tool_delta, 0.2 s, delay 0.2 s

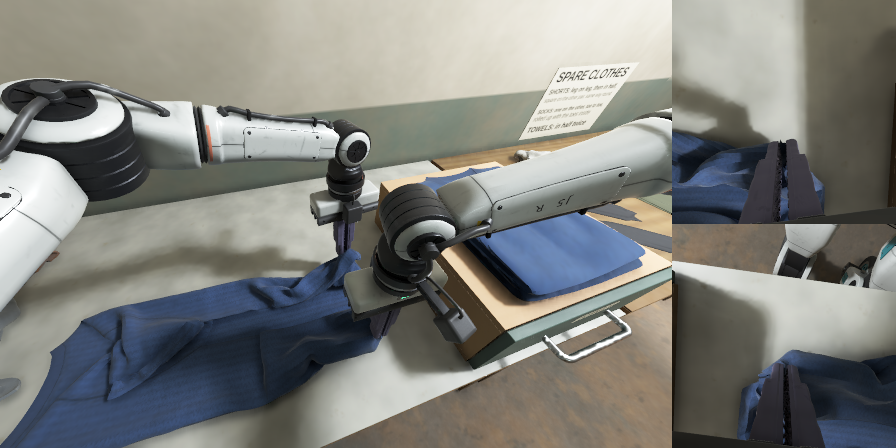R 78 411 166, -1 100 0, -96 0 -29, 3. L 17 411 351, 0 100 -1, 92 0 40, 7. Base. Head 0 43. Camera 1290, 0 68 73, 100 0 0

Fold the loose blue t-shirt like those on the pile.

R512476483500500500497 L507528482500501510501 B500500500 E499500
